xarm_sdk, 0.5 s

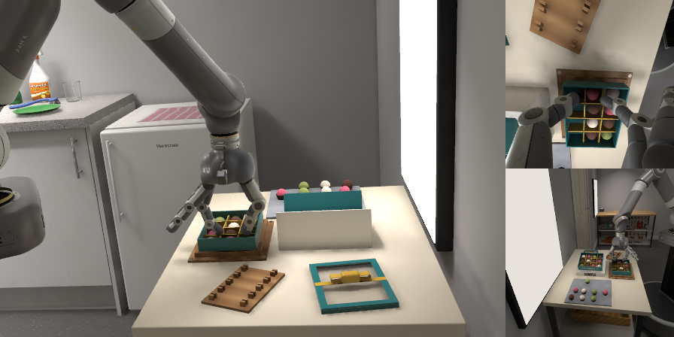R 536 -48 65, -1 1 -100, -87 50 2, 37, tips 0 -31 176, 30 124 158, 0 29 178, -30 123 159. Base. Camera 167 -1112 515, 36 89 -28, 91 -40 -9
arm.set_servo_cartesian([536.0, -48.1, 65.1, 179.1, 0.0, -119.8])
arm.set_gripper_position(207)
arm.move_thumb(0.0, -31.2, 176.3)
arm.move_index(30.3, 123.8, 157.8)
arm.move_middle(0.0, 29.2, 178.3)
arm.move_ring(-30.3, 123.1, 158.5)
base.move(0.0, 0.0, 0.0)

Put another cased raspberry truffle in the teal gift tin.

arm.set_servo_cartesian([554.0, -56.5, 70.2, 187.7, -0.1, -119.9])
arm.set_gripper_position(226)
arm.move_thumb(0.0, -33.0, 176.2)
arm.move_index(30.3, 124.5, 157.2)
arm.move_middle(0.0, 30.9, 178.3)
arm.move_ring(-30.3, 125.1, 156.4)
